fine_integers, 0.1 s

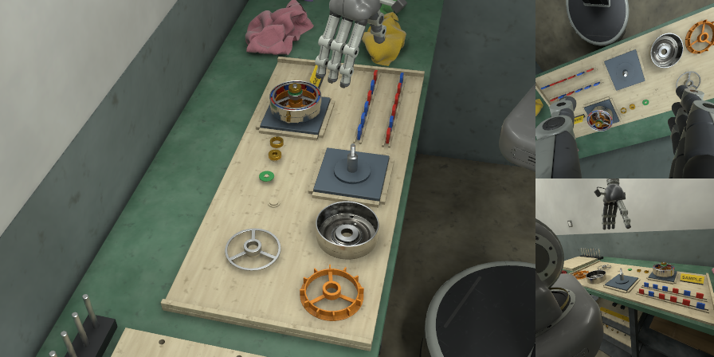R 454 283 367, 0 0 -100, 0 100 0, 152, tips 0 -92 176, 30 90 178, 0 90 178, -30 90 178. Camera -224 1376 1174, 49 -56 -67, -78 -62 -6
45380,28265,36727,6,-31415,7,15230,0,-9233,17606,3034,9012,17824,0,9012,17824,-3034,9012,17824

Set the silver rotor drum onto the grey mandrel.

45132,28606,36315,-132,-31415,9,15230,0,-9233,17606,3034,9011,17824,0,9011,17824,-3034,9011,17824
